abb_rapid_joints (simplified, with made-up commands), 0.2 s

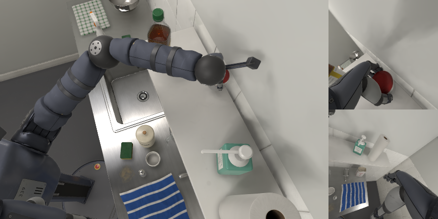R joints 155 6 -90 75 117 -99 71, 370 59 734, 0 0 -100, 100 0 0, 96, tips 15 -12 123, 21 106 124, 4 106 125, -13 107 122, -28 104 102. L joints -43 132 50 62 78 -100 113, 578 560 557, 29 5 -96, 31 -95 5, 59, tips 15 -9 125, 21 -82 125, 4 -84 125, -13 -77 121, -28 -79 109. Torso joints 867. Camera 534 146 1176, -14 36 -92, 95 33 -1
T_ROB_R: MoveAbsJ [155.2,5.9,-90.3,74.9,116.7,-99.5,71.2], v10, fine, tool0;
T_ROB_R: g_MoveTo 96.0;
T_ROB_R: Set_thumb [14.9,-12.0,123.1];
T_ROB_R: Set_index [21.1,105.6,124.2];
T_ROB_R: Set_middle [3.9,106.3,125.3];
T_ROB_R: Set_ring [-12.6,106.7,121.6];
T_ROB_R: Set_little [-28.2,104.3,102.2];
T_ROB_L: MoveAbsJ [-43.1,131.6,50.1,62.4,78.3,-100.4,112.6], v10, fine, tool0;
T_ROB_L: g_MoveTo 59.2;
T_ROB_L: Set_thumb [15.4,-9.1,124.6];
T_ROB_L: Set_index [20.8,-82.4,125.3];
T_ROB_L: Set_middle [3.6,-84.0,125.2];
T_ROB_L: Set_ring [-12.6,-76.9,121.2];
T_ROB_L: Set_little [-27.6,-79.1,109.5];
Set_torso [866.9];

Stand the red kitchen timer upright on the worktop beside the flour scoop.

T_ROB_R: MoveAbsJ [155.5,6.2,-90.1,75.5,116.8,-99.6,71.5], v20, fine, tool0;
T_ROB_L: MoveAbsJ [-37.6,127.3,50.1,73.3,77.8,-102.3,113.2], v300, fine, tool0;
T_ROB_L: g_MoveTo 44.4;
T_ROB_L: Set_thumb [16.2,-29.7,122.5];
T_ROB_L: Set_index [20.2,-70.9,124.3];
T_ROB_L: Set_middle [4.0,-76.6,124.2];
T_ROB_L: Set_ring [-12.4,-74.8,120.8];
T_ROB_L: Set_little [-27.5,-78.9,109.5];
